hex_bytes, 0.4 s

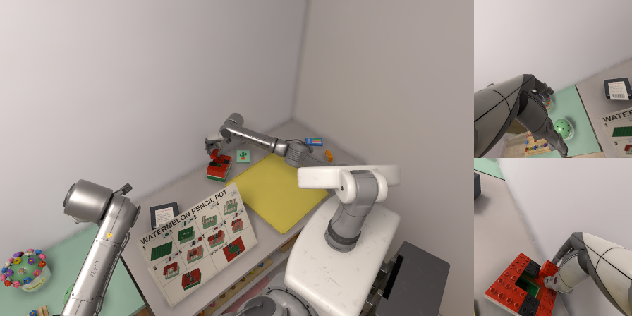R -128 1003 1115, 1 100 -1, -97 1 25, 14, tips 15 30 134, 16 72 136, 7 48 68, -11 47 60. L -390 674 458, 0 100 0, 79 0 -62, 104, tips 9 10 133, 25 -112 135, 6 -113 135, -11 -113 131. Base. Camera 1913, -1 68 73, 100 1 0

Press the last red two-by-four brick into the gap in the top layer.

7F583F87A808816841FFF8008008008008008008008008008008008007FF8037FF800800800000800800800800800800800800800800800800800800800
